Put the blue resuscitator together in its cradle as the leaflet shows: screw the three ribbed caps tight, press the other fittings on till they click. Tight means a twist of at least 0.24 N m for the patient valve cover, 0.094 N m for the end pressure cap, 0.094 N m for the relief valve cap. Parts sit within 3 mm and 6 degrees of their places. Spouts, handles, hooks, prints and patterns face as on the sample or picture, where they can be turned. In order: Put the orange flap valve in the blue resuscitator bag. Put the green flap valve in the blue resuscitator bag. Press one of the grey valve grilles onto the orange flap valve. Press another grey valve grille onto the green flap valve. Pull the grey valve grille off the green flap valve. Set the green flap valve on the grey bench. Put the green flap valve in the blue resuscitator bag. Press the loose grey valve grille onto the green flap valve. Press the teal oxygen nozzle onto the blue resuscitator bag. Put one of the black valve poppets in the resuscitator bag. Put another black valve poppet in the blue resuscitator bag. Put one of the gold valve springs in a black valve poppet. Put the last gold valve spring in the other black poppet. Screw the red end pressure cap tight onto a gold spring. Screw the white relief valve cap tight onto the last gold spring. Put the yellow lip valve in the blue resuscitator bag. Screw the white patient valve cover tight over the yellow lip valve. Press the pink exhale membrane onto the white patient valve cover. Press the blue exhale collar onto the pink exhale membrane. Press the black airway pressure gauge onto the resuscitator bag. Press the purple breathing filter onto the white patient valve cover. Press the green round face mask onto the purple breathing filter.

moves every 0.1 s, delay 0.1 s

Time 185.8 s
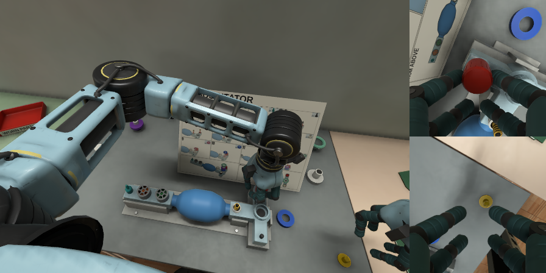C551 R587613271500600500532500405024t519480631i519520631m481520631r481480631e622546204 L533622303500600500527500404025t518520631i519479631m481488629r481511628e459558323

L499499509500553500500m500504498r500496498
L500499509500555499500
L501499506500540499500r500498500
hold
L500499501
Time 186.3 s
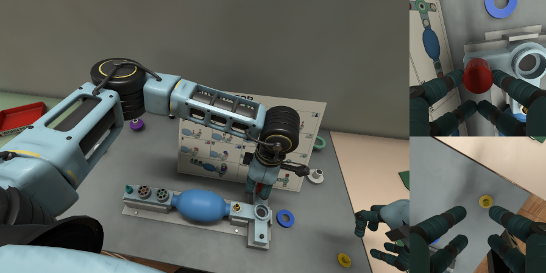C551 R587613271500600500532500405024t519480631i519520631m481520631r481480631e622546204 L533622306500600500465500406025t518520631i519479631m481492627r481507627e459557323

hold
hold
L500500503500519500500
L502500505500539500500
L505500507500554500500
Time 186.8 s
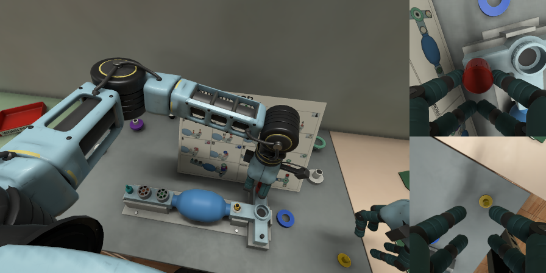C551 R587613271500600500532500405024t519480631i519520631m481520631r481480631e623546204 L533622307500600500456500410025t518520631i519479631m481492627r481507627e459557323

L506499506500555500500
L504499504500539500500
L502499502500521500500
hold
hold
